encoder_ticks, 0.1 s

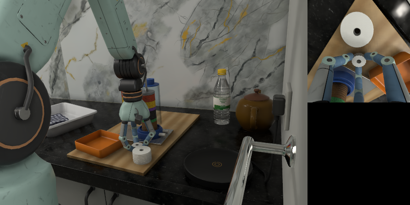R joints 10 30 115 2 29 -93, 421 -75 30, -1 0 -100, 16 99 0, 30, tips 0 -23 146, 20 11 146, -20 11 146. Torso joints 286. Base. Camera -265 -252 369, 95 16 -28, 14 -99 -7
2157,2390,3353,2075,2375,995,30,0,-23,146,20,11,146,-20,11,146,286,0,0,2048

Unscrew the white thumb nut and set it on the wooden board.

2157,2389,3353,2075,2376,995,29,0,-24,147,21,12,146,-21,12,146,286,0,0,2048
